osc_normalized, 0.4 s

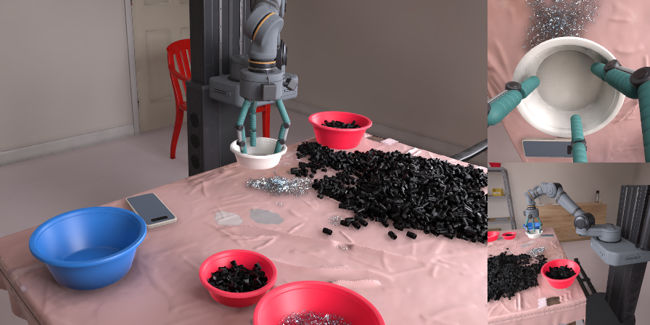R 521 -389 847, 0 -1 -100, 85 53 -1, 100. Base. Camera 1308 -1152 1259, -69 62 -38, 67 74 2

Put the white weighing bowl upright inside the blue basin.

[0.142, 0.148, 0.064, 0.000, 0.000, 0.000, -0.55, 0.000, 0.000, 0.000]
